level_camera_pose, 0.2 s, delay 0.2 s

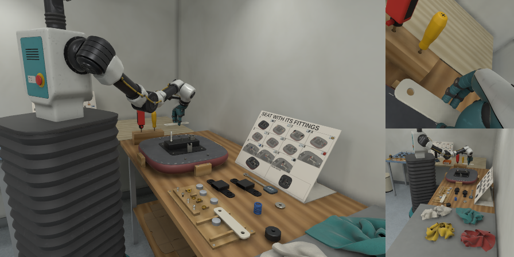R -85 347 1430, 0 100 0, -46 0 89, 29, tips 15 24 124, 24 67 125, 6 68 125, -10 42 56, -22 42 51. Base. Camera 473, 0 26 97, 100 -2 0
R479587608500600500454500589029t500500500i500500500m500500500r500500500l500500500 B500500500

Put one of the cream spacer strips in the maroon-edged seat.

R471598598500600500455500589014t502518495i499490497m500490497
